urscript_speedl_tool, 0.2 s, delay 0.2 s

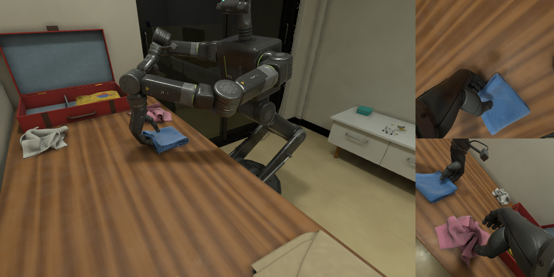R -266 320 1037, 0 100 0, -64 0 -77, 55, tips 15 12 125, 21 81 125, 4 82 125, -13 82 121, -28 84 109. L -209 425 758, 54 76 35, 65 -65 40, 26, tips 15 -25 125, 21 -67 126, 4 -66 126, -13 -68 122, -29 -70 110. Base. Camera 471, 0 51 86, 100 0 0

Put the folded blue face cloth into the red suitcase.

speedl(in_tool([0.000, 0.000, 0.000, 0.00, 0.00, 0.00]), a=5) # right
rq_move(108) # right
set_thumb([0.000, 0.000, 0.000]) # right
set_index([0.000, 0.000, 0.000]) # right
set_middle([0.000, 0.000, 0.000]) # right
set_ring([0.000, 0.000, 0.000]) # right
set_little([0.000, 0.000, 0.000]) # right
speedl(in_tool([-0.001, -0.022, -0.050, 0.00, 0.00, 0.00]), a=5) # left
rq_move(159) # left
set_thumb([0.000, 0.000, 0.000]) # left
set_index([0.001, 0.007, -0.001]) # left
set_middle([0.000, 0.000, 0.000]) # left
set_ring([0.000, 0.000, 0.000]) # left
set_little([0.000, 0.000, 0.000]) # left
set_base([0.000, 0.000, 0.00])
